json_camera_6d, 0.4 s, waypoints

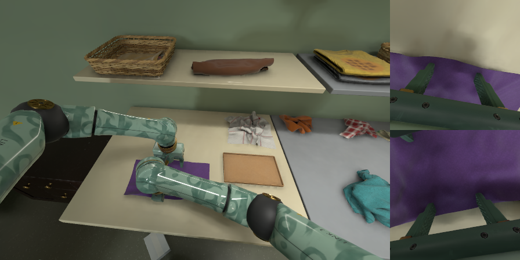R -109 233 568, 1 56 83, 100 7 -6, 76. L -100 144 656, 0 69 73, 99 7 -7, 76. Base. Head 6 46. Camera 1405, 0 -70 -72
{"right": {"position": [-0.109, 0.233, 0.568], "rotation": [0.089, -0.823, 0.561, 0.996, 0.066, -0.062], "gripper": 0.076}, "left": {"position": [-0.100, 0.144, 0.656], "rotation": [0.104, -0.721, 0.685, 0.995, 0.074, -0.074], "gripper": 0.076}, "base": [0.000, 0.000, 0.000], "head": [0.101, 0.800]}

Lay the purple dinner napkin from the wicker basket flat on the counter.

{"right": {"position": [-0.107, 0.232, 0.567], "rotation": [0.090, -0.823, 0.561, 0.996, 0.068, -0.061], "gripper": 0.073}, "left": {"position": [-0.102, 0.143, 0.655], "rotation": [0.104, -0.719, 0.687, 0.995, 0.075, -0.072], "gripper": 0.076}, "base": [0.000, 0.000, 0.000], "head": [0.101, 0.801]}
